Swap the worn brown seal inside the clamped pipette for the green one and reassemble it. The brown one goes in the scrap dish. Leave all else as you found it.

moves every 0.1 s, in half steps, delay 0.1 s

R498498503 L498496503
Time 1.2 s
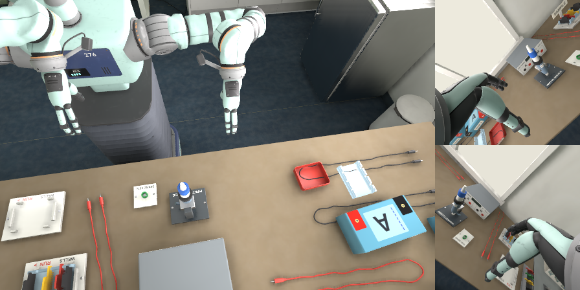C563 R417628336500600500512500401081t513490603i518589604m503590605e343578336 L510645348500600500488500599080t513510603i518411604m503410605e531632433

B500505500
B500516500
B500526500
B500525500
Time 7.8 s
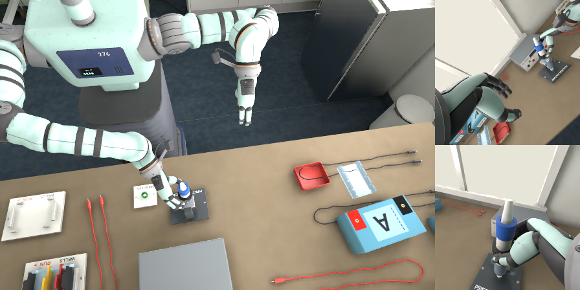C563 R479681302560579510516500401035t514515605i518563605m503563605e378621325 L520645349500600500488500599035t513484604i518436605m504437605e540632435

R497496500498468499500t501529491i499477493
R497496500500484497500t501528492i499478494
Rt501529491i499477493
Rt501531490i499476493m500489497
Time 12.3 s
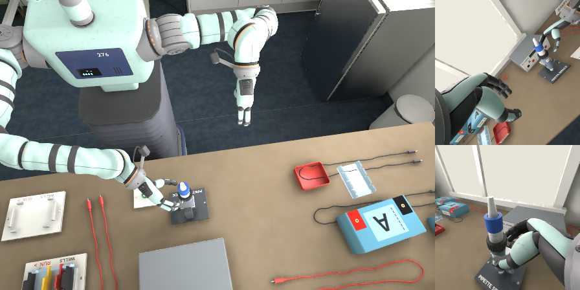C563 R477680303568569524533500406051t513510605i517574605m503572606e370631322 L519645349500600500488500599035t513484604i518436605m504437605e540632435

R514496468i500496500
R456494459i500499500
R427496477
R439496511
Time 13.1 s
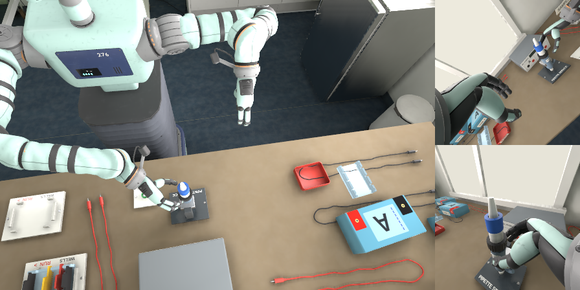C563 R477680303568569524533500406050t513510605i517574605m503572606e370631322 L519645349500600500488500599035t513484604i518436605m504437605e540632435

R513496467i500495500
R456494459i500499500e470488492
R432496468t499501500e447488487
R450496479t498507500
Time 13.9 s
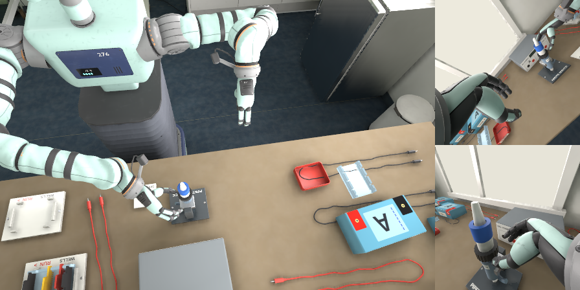C563 R473680296568569525534500406045t513511605i518568605m503569605e366629321 L520645349500600500488500599035t513484604i518436605m504437605e540632435

Rt500499500
hold
R494496501
hold
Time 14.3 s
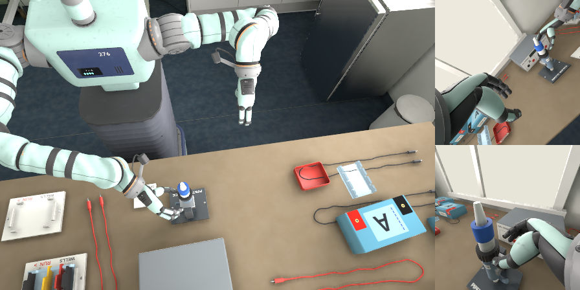C563 R473680296568569525534500406046t513510605i518568605m503569605e365629321 L519645349500600500488500599035t513484604i518436605m504437605e540632435

hold
hold
R489498527
R487498550
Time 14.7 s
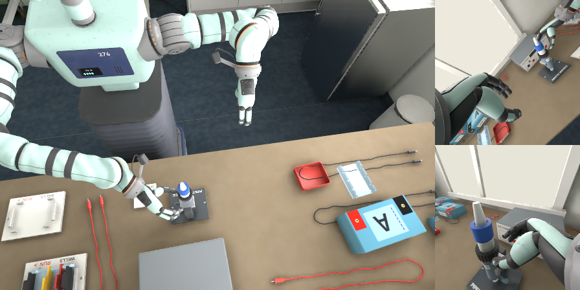C563 R473680297567570525534500406046t512510605i518568605m503569605e364629320 L520645349500600500488500599035t513484604i518436605m504437605e540632435

R522496550
R560496534
R562496502
R535496474i501493501
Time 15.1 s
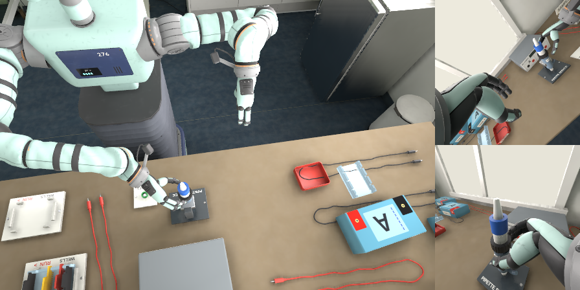C563 R479680304568569525534500406050t512510605i517573605m503573606e372631322 L519645349500600500488500599035t513484604i518436605m504437605e540632435

R476496462
R430496469i500499500
R432494500t499505500
R465496536t499505500
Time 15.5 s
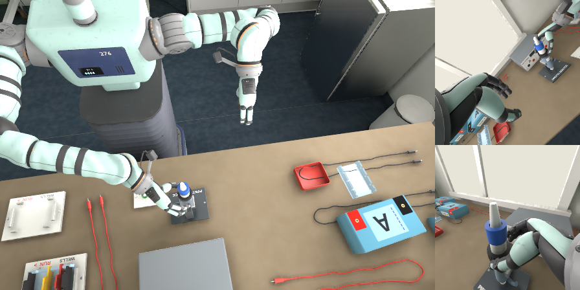C563 R474680298568570524534500406048t513507605i518568606m503569605e364630320 L520645350500600500488500599035t513484604i518436605m504437605e540632435

R523498545t500502500i500501500
R566496536
R562496505
R532498474i501493500
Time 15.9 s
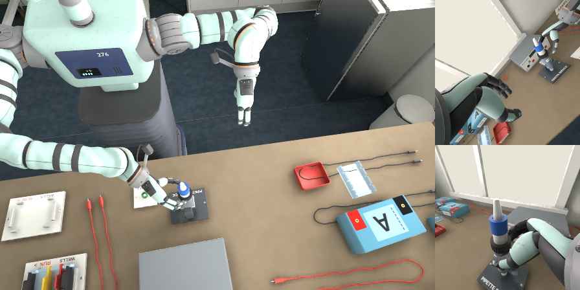C563 R480680304568569525534500406050t513510605i517572605m503573606e372631322 L519645349500600500488500599035t513484604i518436605m504437605e540632435

R475494460i500498500
R429494468
R430496499
R465496536t499505500
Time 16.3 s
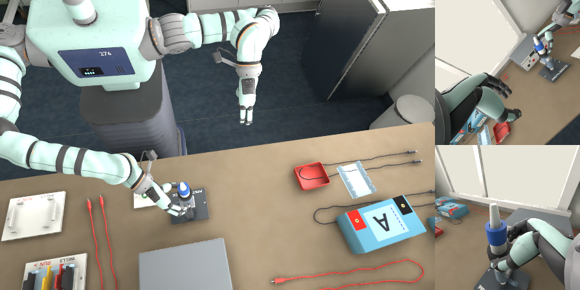C563 R474680298568569524534500406048t513508605i518568605m503569605e364631320 L520645349500600500488500599035t513484604i518436605m504437605e540632435

R525496547t499502500
R566496536
R560498504
R530498475i501494500
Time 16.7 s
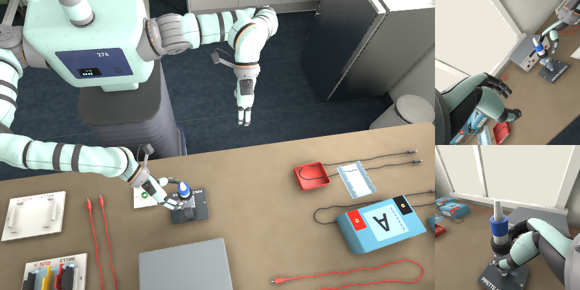C563 R480680304568569525534500406049t512510605i517572605m503573606e372632322 L520645349500600500488500599035t513484604i518436605m504437605e540632435

R473494459e488488496
R429494468i500499500e445488486
R433496499
R468498536
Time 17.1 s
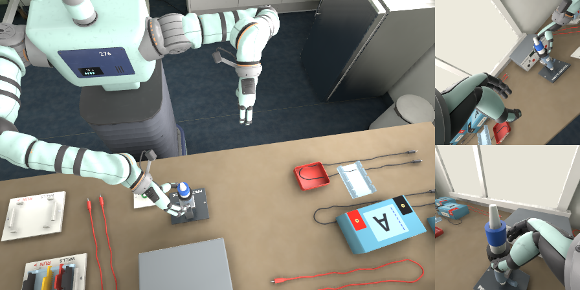C563 R474679298568569524534500406047t512508605i518568605m503569605e364630321 L520644349500600500488500599035t513484604i518436605m504437605e540632435

R525498547i500501500
R566496536
R560498504
R526498472i500494500
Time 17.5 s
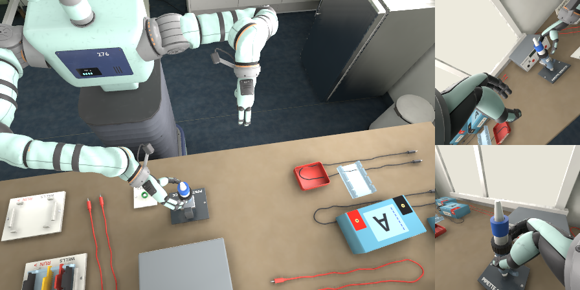C563 R480680304567569525534500406049t512510605i518572605m503573606e372631322 L520645349500600500488500599035t513484604i518436605m504437605e540632435

R470494460i500498500
R429494468
R438496492496500505500t500504500
R473496522495500514500
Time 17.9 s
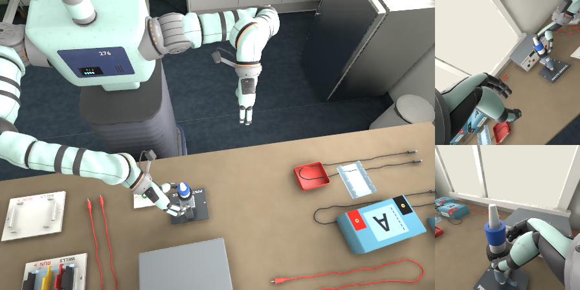C563 R474679297567570524534500406047t512509605i518568605m503569605e365630321 L519645349500600500488500599035t513484604i518436605m504437605e540632435

R520496530494500518500
R550496523494500518500
R537494511496500512500
hold
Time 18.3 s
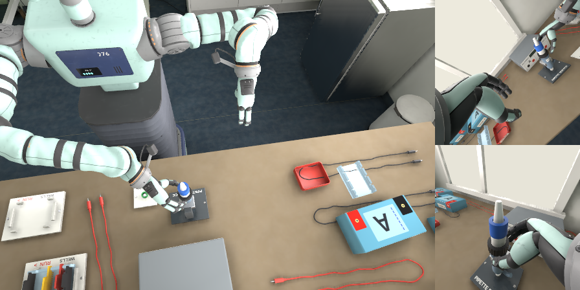C563 R479680302558578521534500406046t513510605i518568605m503568605e374624323 L520645349500600500488500599035t513484604i518436605m504437605e540632435

R493496500
hold
hold
hold
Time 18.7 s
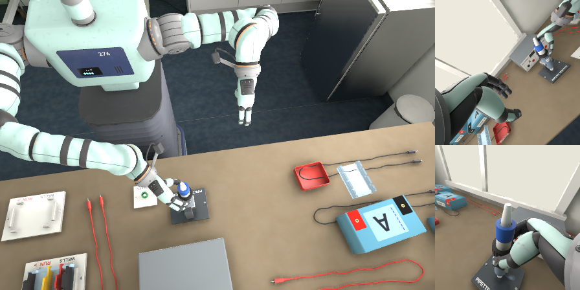C563 R478679302558579521534500406046t513510605i518568605m503568605e374624323 L519645349500600500488500599035t513484604i518436605m504437605e540632435

R503498502
R503498502
hold
hold
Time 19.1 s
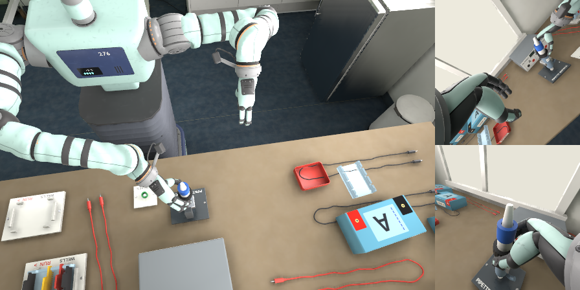C563 R479680302558579521534500406046t513510605i518568605m503568605e375624323 L520645349500600500488500599035t513484604i518436605m504437605e540632435

R496496502500496500500t500502500i500497500m500497500
R499496502500492500500t500505500i500495500m500495500
R499496502500490500500i500495500m500495500
R496498502500488500500t500504500i500495500m500495500
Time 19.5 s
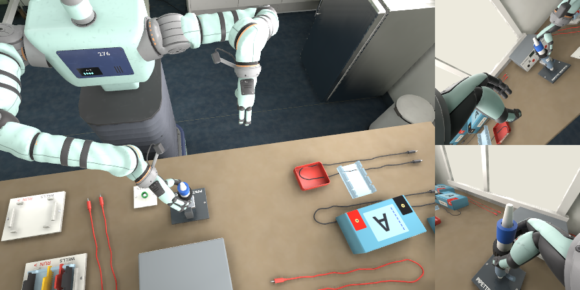C563 R479679302557579523538500407041t513512605i518565605m503566605e375624323 L520645349500600500488500599035t513484604i518436605m504437605e540632435

R497498500500484500500t500500499i500499500m500499500
R497496500500478500500t500508499i500495499m500497499
R499496502500474500500t501516497i500491498m500495498
R499494502498474499500t501521496i499487498m500493498
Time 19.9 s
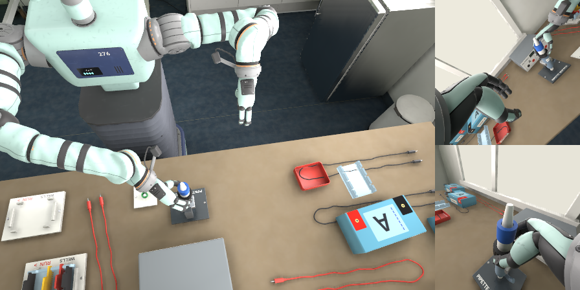C563 R479679302553579531551501414038t513514604i518564605m503565605e375623323 L520645349500600500488500599035t513484604i518436605m504437605e540632435

R497484500500484497500e501506498
R496474502t501518496i499489498m500493498
R498466503t500514498i500491499m501494499
R498462503i500491498
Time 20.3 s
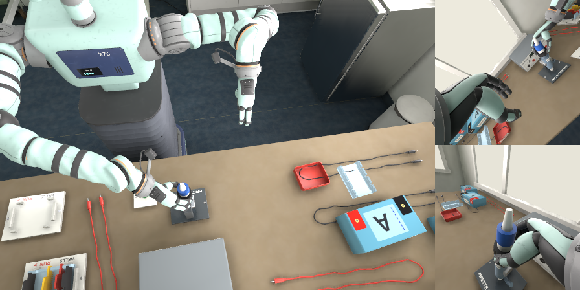C563 R479676302550579536559500419036t513515604i517563605m503564605e374622323 L520645349500600500488500599035t513484604i518436605m504437605e540632435

R496460505
R496454505t500515497 L494498498
R495438504 L477504477
R486428502 L457512454
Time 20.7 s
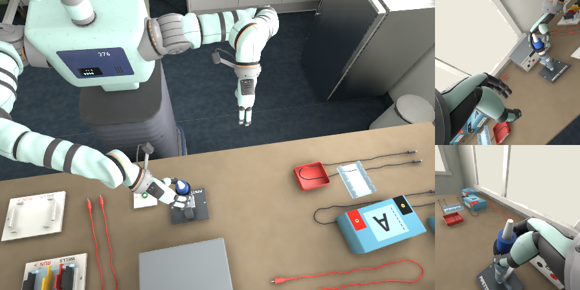C563 R479667302550579536559500419036t512514605i518562605m504564605e372616324 L519645348500600500488500599035t513484604i518436605m504437605e541630433

R452442503 L442516438
R415464503t501516497 L435518430
R394482504t502518496i500490498m500493498 L431520429
R388494505t502520495i499488497 L431520429
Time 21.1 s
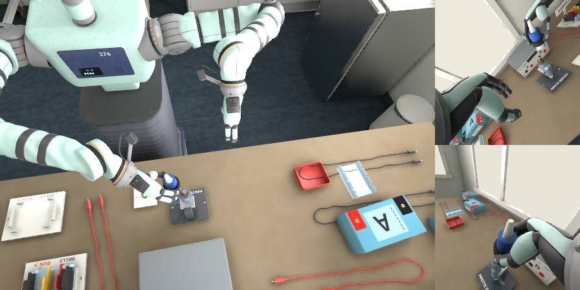C563 R467657302550579536558500419036t512514605i518562605m504564605e357608322 L507650334500600501488499599035t513484604i518436605m504437605e540613418

R388500505t502521495m500492498 L435520430
R388502505 L438520430
R390502506 L436520428497502500500
R390502506e402502523 L434520429e435444404
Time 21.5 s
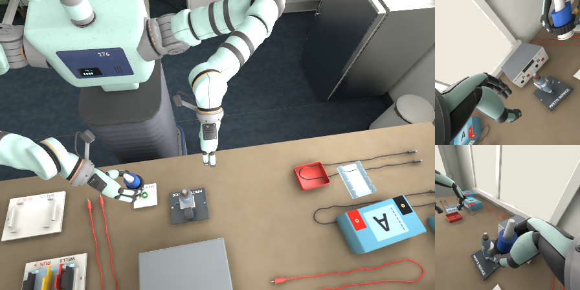C563 R443657302551578536558499419036t513515604i517562605m503564605e334607324 L493655318500600501488499599035t513484604i518436605m504437605e529593399

R387502506 L437528431e435466404
R390502506 L442540438e444490412
R398500505 L459552458e466514429
R411500505 L480562480e483524449
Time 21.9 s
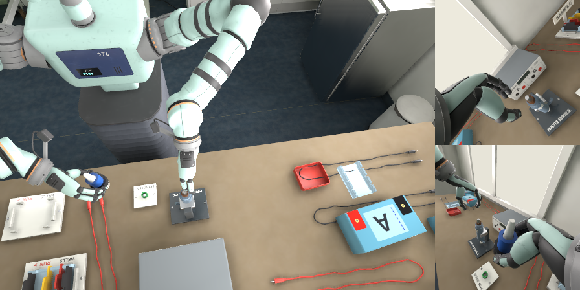C563 R419657302551578536558499419036t513515604i517562605m503564605e313608332 L480663303501600501489499599035t513484604i518436605m504437605e517590381

R431500505 L494554495
R451502505 L499540502
R475498503t500517496i500490498m500493498 L500520503
R492498504t500514498i500492499m500494499
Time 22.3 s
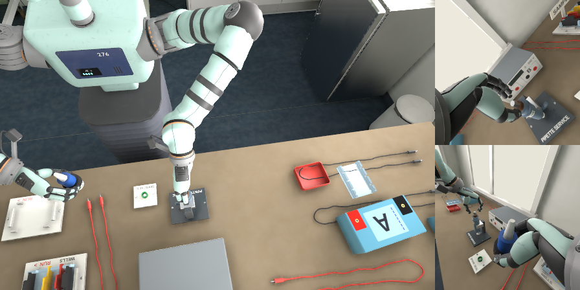C563 R405658303550578536558500419036t513515604i517562605m503564605e304611338 L479674302500600500489500599035t513484604i518436605m504437605e516593376

hold
hold
Rt500515497
L499496502
L500496500
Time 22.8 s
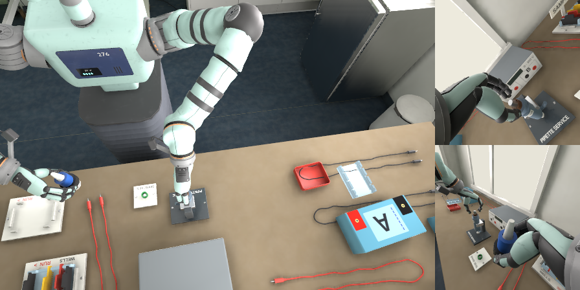C563 R405658303550578536559500419036t513515605i518563605m503564606e304611338 L479674302500600500489500599035t513484604i518436605m504437605e516593376

hold
hold
hold
Rt500513498i500492499m501495499 L503508502t500496500i500505500m500505500
Rt500511498i500493499 L505520504
